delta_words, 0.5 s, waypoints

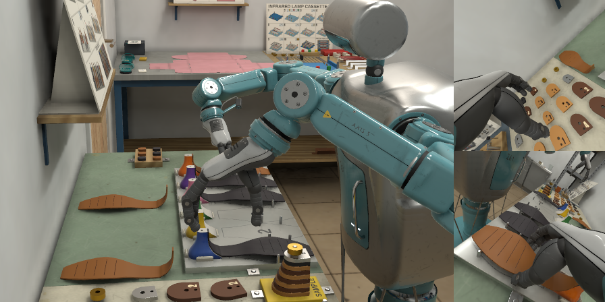R 15 569 1540, 21 98 1, 9 -1 -100, 65, tips 15 4 124, 24 88 125, 6 81 125. L 5 395 833, 0 100 0, 99 0 13, 80, tips 15 1 124, 24 -94 125, 6 -94 125. Base. Camera 602, 1 32 95, 100 -2 0

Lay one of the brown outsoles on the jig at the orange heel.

R down 1 tipaway 0 open 14t500494500i500506500m500512500 L up 1 near 1 tipaway 0 open 1t500500500i500500500m500500500 B500500500
